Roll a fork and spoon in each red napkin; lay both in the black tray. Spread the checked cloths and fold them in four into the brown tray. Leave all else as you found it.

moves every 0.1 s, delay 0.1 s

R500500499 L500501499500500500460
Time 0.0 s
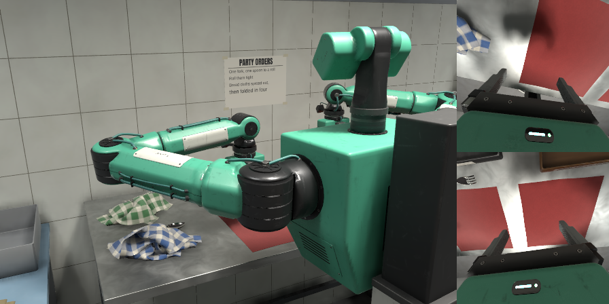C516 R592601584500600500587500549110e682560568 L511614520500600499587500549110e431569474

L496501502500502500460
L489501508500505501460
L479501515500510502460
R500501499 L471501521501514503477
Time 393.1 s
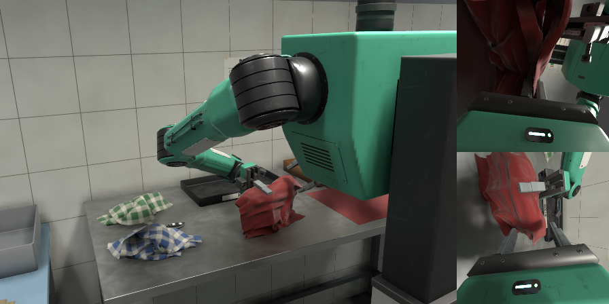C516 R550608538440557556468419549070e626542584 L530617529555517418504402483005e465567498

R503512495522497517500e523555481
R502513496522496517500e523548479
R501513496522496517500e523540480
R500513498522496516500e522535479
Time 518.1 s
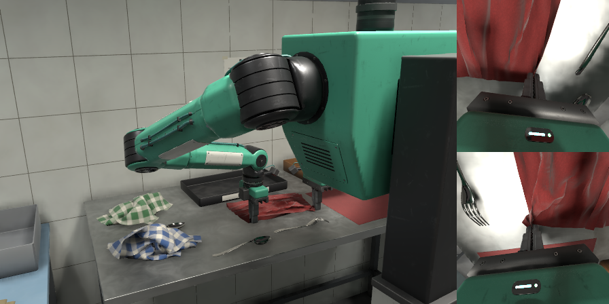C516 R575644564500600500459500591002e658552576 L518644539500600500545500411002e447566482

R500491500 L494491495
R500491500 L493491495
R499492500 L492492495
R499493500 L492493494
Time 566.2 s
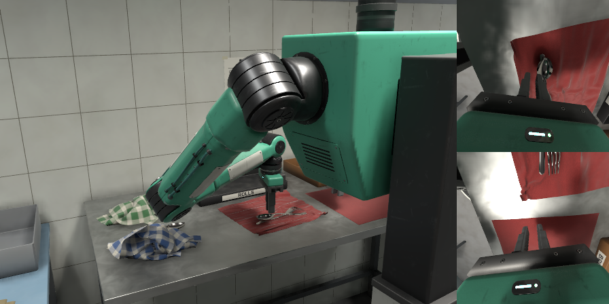C516 R591629560495600498451500587018e679540569 L530633533500600500481500598012e463594471

L499500497500540501500
L500501499500548501500e487478513
L500501499499548500500
L500500499499548500500
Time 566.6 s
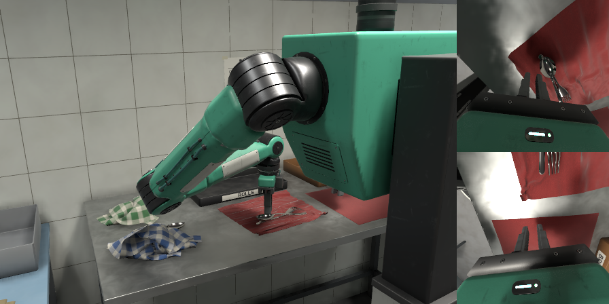C516 R591629561495600498451500587018e679540569 L529632531500600500522500598012e457588473

L500501499500548500500
L500501499500549500500e490479511
L501500498500549500500
L500500499500549500500
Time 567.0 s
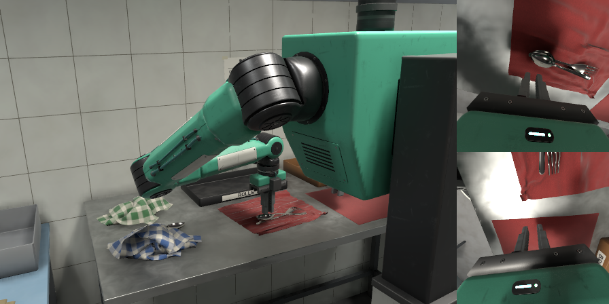C516 R591629560495600498451500587018e679540569 L529633531499600500586501551012e453579477

L500501499500548500500
L500501499500549500500e494478511
L500500499500548500500
L500500499500548500500
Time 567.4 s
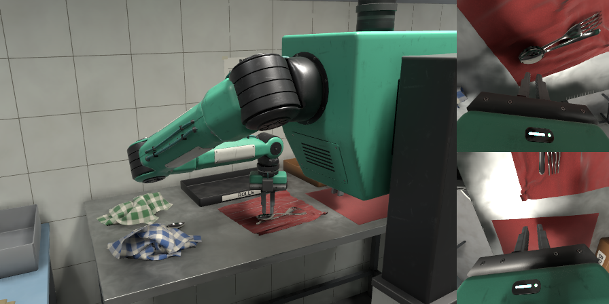C516 R591629561495600498451500587018e679540569 L529633531500600500599500489012e450571482

L501501498501545500500
L501501498501528500500
L500500499500510501500
hold
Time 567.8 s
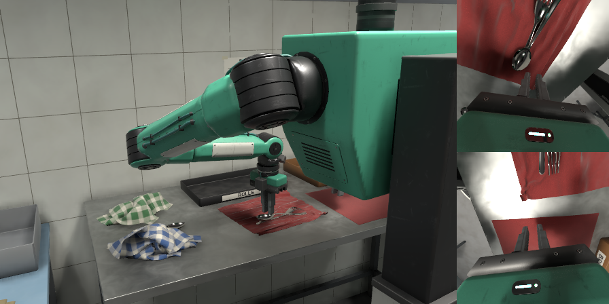C516 R591629561495600498451500587018e679540569 L529632531500600501571500430012e449564485

L500501499500500500500
L500501499
R499501498500500500508 L499501498500500500511
R495503495500500499500 L498501495500502500500
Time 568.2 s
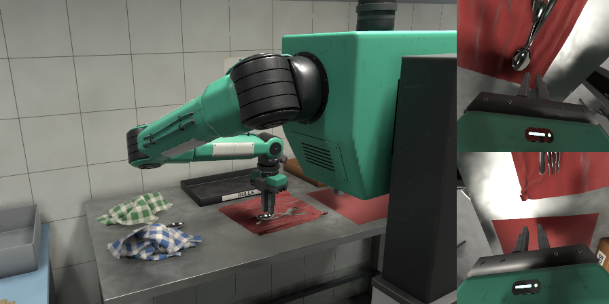C516 R591629561495600498451500587018e679540569 L529633531500600500569501427012e449564485

R491505492 L496503491500504500500
R485507488501500499500 L492505486500507500500
R480508485502500498500 L490506482500510500500
R478510483 L490506480500511500500
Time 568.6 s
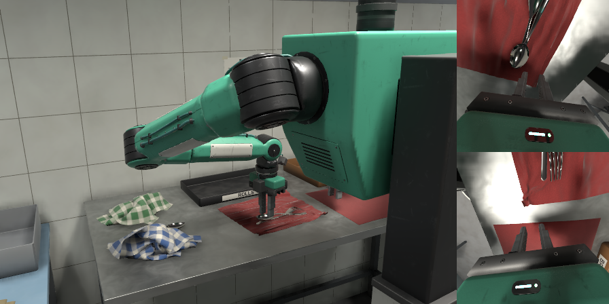C516 R587631558496600498451500587026e674542572 L527634528500600500564501423023e447564483

R479510484501500498500 L489506481500510500500
R483508487501500498500 L492505485500508500500
R488506490501500499500 L495504489500506500500e493495494
R494503494 L498502493
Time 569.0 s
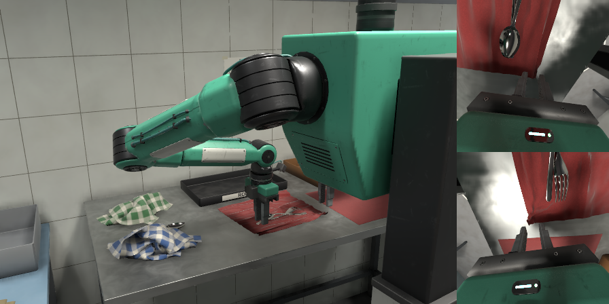C516 R578635552500600499451500587026e662548576 L522636520500600500552500415023e442563477

L499501497500501500500
hold
hold
R500504499500500500497 L500503499500500500496
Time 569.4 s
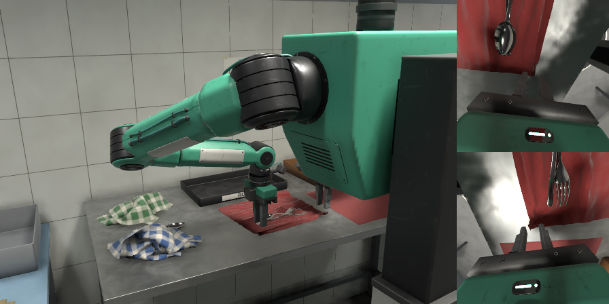C516 R577636550500600500451500587026e660549577 L522636519500600500549500413023e441562476

R501507499 L500507499
R501510499 L501511498
R501512499e496501501 L501513498
R501514499e496504500 L500514498
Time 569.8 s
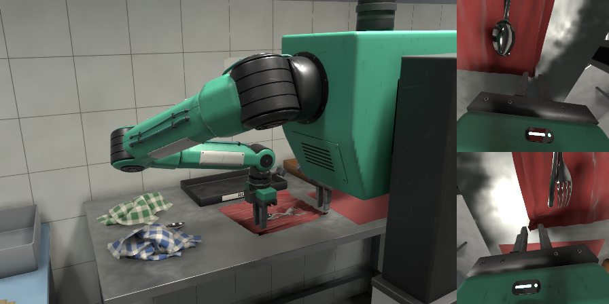C516 R577638550500600500451500587023e659550576 L522639519500600500549500413019e442563476

R501514499e498506499 L500513498
R502511499 L500511498
R501508500 L500508498
hold
